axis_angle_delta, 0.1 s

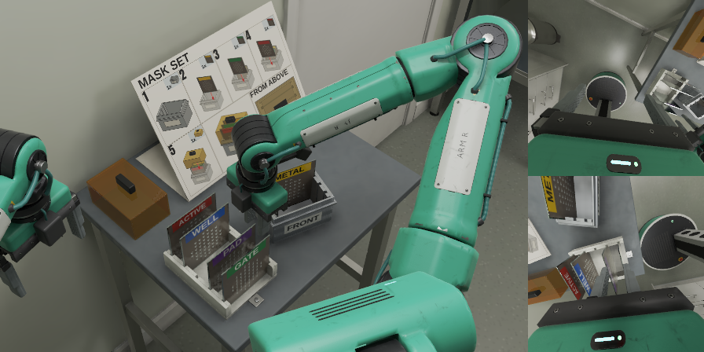R 405 -356 1035, 1 -1 -100, -96 29 -1, 28. L 561 -37 1188, 0 0 -100, 0 -100 0, 110. Base. Camera 26 244 1954, 35 -57 -74, -85 -53 1

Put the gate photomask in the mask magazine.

right position: -0.5 3.6 -2.4; rotation: 0.16 -0.06 0.99 3.5
left position: 0.0 0.0 0.0
